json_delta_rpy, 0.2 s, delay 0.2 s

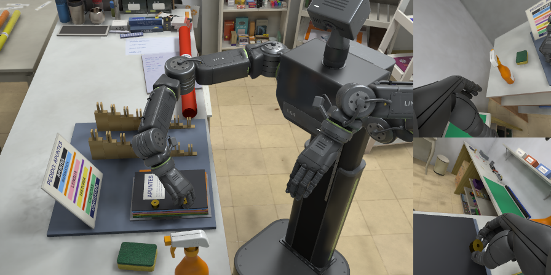R 560 -67 64, -4 -1 -100, -15 99 0, 14, tips 12 26 105, 20 54 105, 5 50 105, -9 36 47, -18 35 43. L 443 223 306, 0 0 -100, -100 0 0, 81, tips 13 10 103, 18 -89 104, 3 -90 105, -11 -90 102, -24 -88 86. Base. Camera 1039 564 990, -50 -56 -66, -75 66 1

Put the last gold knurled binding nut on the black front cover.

{"right": {"grip": 0.34, "thumb": {"thumb_x": -0.1, "thumb_y": -3.1, "thumb_z": 0.0}, "index": {"index_x": 0.0, "index_y": 3.1, "index_z": 0.0}, "middle": {"middle_x": 0.0, "middle_y": 5.3, "middle_z": 0.0}, "ring": {"ring_x": 0.1, "ring_y": -1.7, "ring_z": 2.2}, "little": {"little_x": 0.2, "little_y": -1.0, "little_z": 1.5}}}
